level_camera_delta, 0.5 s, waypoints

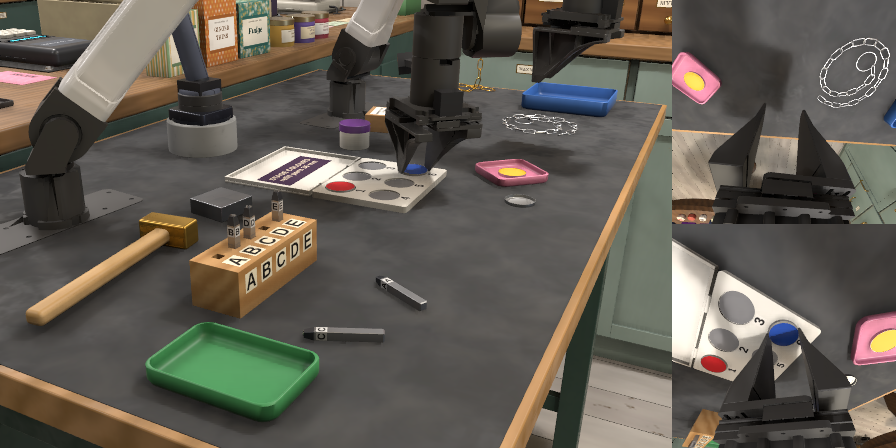R 104 284 911, -1 100 0, 95 1 31, 35. L 303 193 1068, -3 100 0, 57 2 82, 44. Camera 1154, 0 38 93, 100 -1 0

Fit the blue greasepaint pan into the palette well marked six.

R500499499500500500515 L499500500500500500500
